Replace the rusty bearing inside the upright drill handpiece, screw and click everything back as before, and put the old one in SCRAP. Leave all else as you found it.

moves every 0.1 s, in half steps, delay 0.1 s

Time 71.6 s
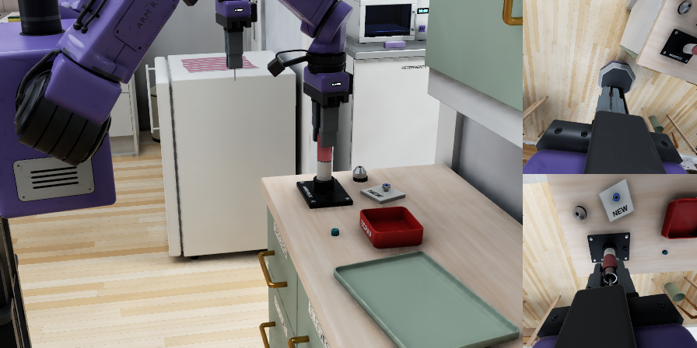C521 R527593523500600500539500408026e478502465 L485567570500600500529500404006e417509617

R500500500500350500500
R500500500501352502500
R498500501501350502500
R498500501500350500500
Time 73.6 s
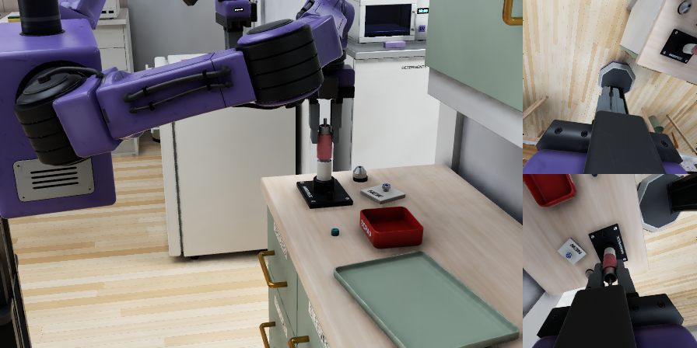C521 R527592523500600500400500492026e505540442 L485567570500600500529500404006e417509617

hold
hold
R500486500
R500472500
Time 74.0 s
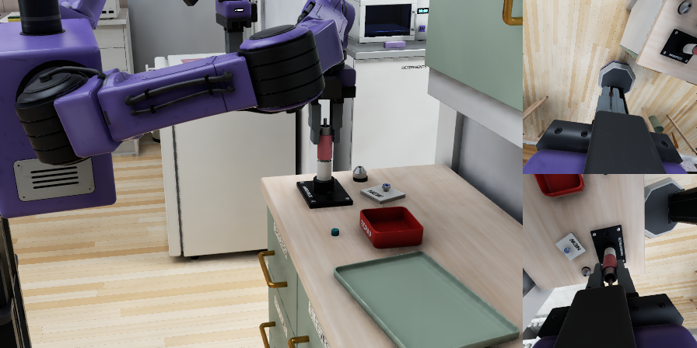C521 R527592523500600500401500485026e505541442 L486567570500600500529500404006e417509617

R500452500
R498438501
R498416501
R497398500
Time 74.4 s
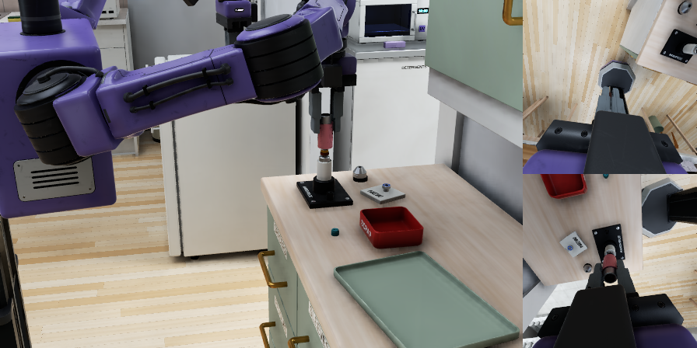C521 R527585523500600500401500485026e504537442 L486567570500600500529500404006e417509617

R499388498500504500500
R500388493500512500500e477444512
R500408483500538500500
R500432470500568500500
